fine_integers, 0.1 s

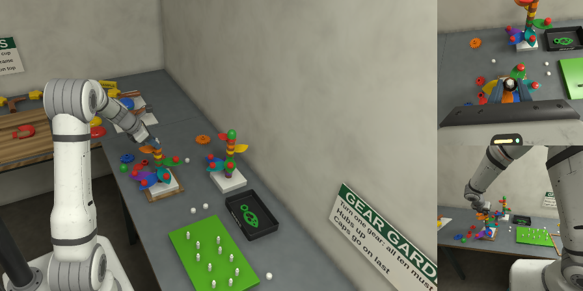R 461 409 231, 59 -7 -81, -11 -99 0, 30. Base. Camera 65 -543 1037, 46 63 -62, 83 -56 4
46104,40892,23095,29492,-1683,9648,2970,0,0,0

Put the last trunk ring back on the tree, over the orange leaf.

46115,40908,23063,29495,-1680,9622,4570,18,1,0
